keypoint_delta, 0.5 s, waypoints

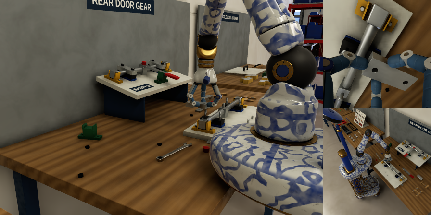R 163 279 1042, -1 100 0, -82 -1 58, 36, tips 0 -24 131, 24 13 132, -24 12 133. Base. Camera 376, 0 26 96, 100 0 0

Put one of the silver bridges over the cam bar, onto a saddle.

R542505531490500510513501491t500504498i486495492m516495491 B500500500
